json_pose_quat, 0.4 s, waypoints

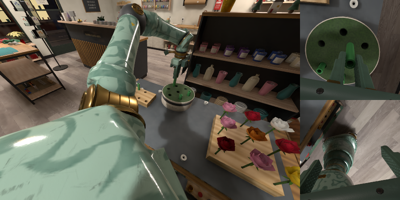R 354 -210 302, 0 0 -100, 0 -100 0, 110. L 460 567 187, -2 1 -100, 88 48 -1, 17. Base. Head 70 43. Camera 102 78 511, 25 69 -68, 94 -34 0
{"right": {"position": [0.354, -0.210, 0.302], "rotation": [0.000, 1.000, -0.001, 0.000], "gripper": 0.110}, "left": {"position": [0.460, 0.567, 0.187], "rotation": [0.011, -0.511, -0.859, 0.001], "gripper": 0.017}, "base": [0.000, 0.000, 0.000], "head": [1.219, 0.742]}

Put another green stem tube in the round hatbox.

{"right": {"rotation": [0.000, 1.000, -0.001, -0.001]}, "left": {"position": [0.540, 0.531, 0.186], "rotation": [0.006, -0.511, -0.859, -0.003], "gripper": 0.013}, "head": [1.217, 0.742]}
